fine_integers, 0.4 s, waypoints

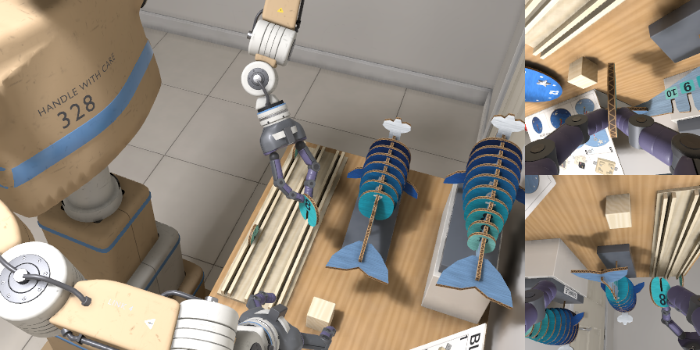R 543 -160 208, 11 74 -67, -99 15 0, 89, tips 0 -53 146, 0 53 146. L 447 109 172, 58 -40 -71, 57 82 -1, 0, tips 0 9 145, 0 -8 146. Base. Camera 678 -601 1007, -28 63 -73, 91 41 0
54276,-16022,20849,-15705,18347,7057,8945,0,-5336,14578,0,5269,14633,44714,10850,17229,7055,22722,-2995,38,0,873,14546,0,-825,14616,0,0,0

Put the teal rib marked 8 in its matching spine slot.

54277,-16028,20849,-15703,18343,7060,8934,0,-5351,14577,0,5298,14631,50521,15922,21218,1249,23582,-513,0,0,-337,13954,0,913,13745,1,14,-1
